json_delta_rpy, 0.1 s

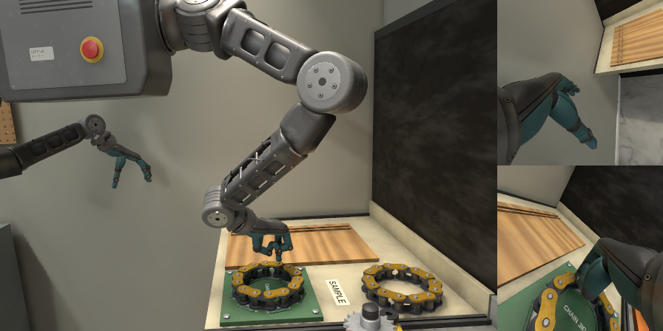R 83 -384 69, 13 -21 -97, 50 -83 25, 0, tips 21 44 81, 17 49 125, 6 44 74, -10 40 66. L 352 121 209, -1 -1 -100, -71 71 0, 96, tips 15 12 123, 21 -106 124, 4 -106 125, -13 -107 122. Base. Camera -713 -439 456, 97 14 -18, 14 -99 -5

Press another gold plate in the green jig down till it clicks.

{"right": {"position": {"x": 1.9, "y": 3.5, "z": -5.5}}}
